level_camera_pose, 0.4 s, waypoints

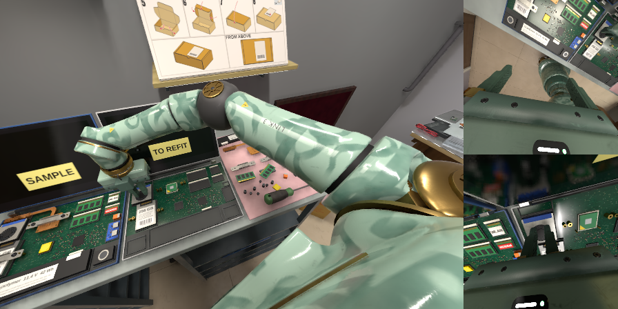R -298 446 263, 0 100 1, 94 0 34, 15. L -416 206 10, 0 100 0, 81 0 59, 110. Base. Head -36 46. Camera 479, 0 72 70, 100 0 0
R426612316500600501594500534015 L396552253500600500581500559110 B500500500 E500500

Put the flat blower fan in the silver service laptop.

R426610316501600501594499533051 E501500
